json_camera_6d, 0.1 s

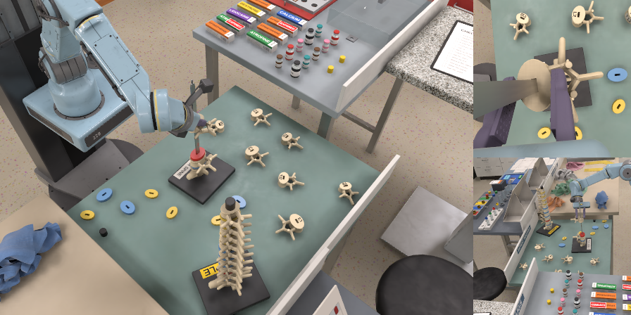R -89 -87 1000, 40 3 92, 80 48 -36, 34. Base. Camera 967, 2 -62 -78
{"arm": {"position": [-0.089, -0.087, 1.000], "rotation": [0.452, -0.876, -0.166, 0.800, 0.481, -0.360], "gripper": 0.034}, "base": [0.000, 0.000, 0.000]}

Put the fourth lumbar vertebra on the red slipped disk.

{"arm": {"position": [-0.090, -0.056, 1.040], "rotation": [0.462, -0.872, -0.163, 0.794, 0.489, -0.362], "gripper": 0.000}, "base": [0.000, 0.000, 0.000]}
